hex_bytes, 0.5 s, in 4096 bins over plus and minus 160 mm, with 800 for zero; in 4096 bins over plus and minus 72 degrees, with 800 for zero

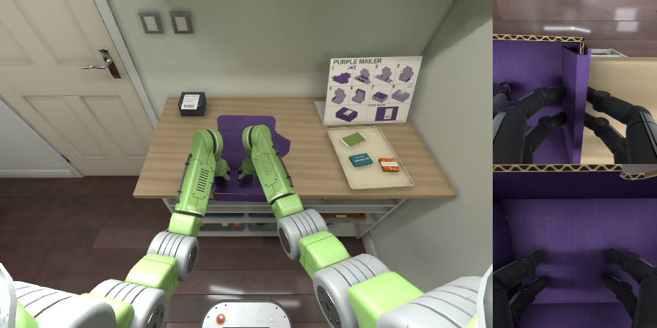R 30 741 473, -1 100 2, -100 -1 1, 72, tips 19 -43 146, 18 45 147, -18 43 146, -18 -43 147. L -112 720 466, 1 99 14, -100 0 2, 15, tips 18 14 144, 18 -17 145, -18 -16 145, -18 14 145. Base. Head 0 53. Camera 759, 0 80 60, 100 0 0

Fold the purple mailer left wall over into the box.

8008008008008008007858008008008007F27FC800800800800800800800800800800800800FFB8007BC7E680083D7E08008347E88007A97CF800800800800800
